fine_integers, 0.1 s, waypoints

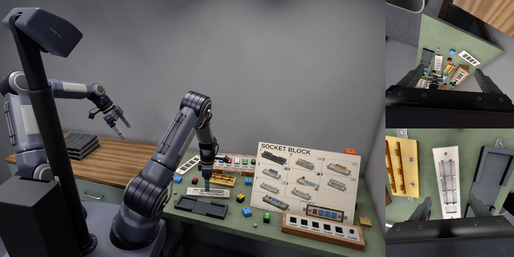R 494 -321 71, 0 -1 -100, -100 -9 0, 80. L 496 76 320, 11 -49 -87, 98 21 0, 110. Base. Camera -561 -511 877, 88 21 -43, 22 -97 -3
49367,-32114,7137,23221,-21152,109,8000,49572,7650,32029,16916,21024,-4536,11000,0,0,0

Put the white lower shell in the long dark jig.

49419,-32121,3707,23264,-21125,65,8000,49585,7649,32018,16915,21026,-4544,11000,-1,0,0
